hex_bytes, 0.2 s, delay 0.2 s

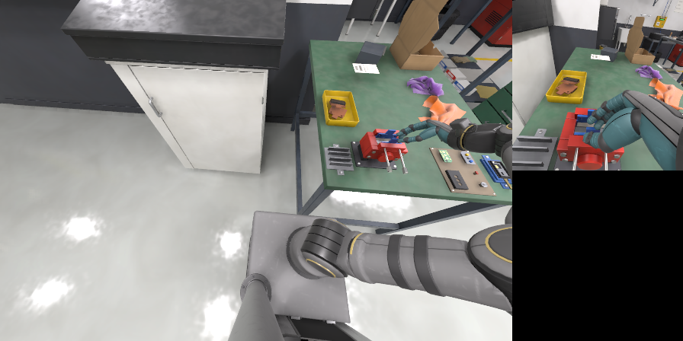R 456 416 350, -55 81 20, 45 9 89, 13, tips 12 27 104, 20 51 107, 5 53 105. Base. Camera 564, 0 87 49, 100 0 0

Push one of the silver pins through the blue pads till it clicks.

7286ED82577B85CA45DC88008008008008008008017F4801800800800
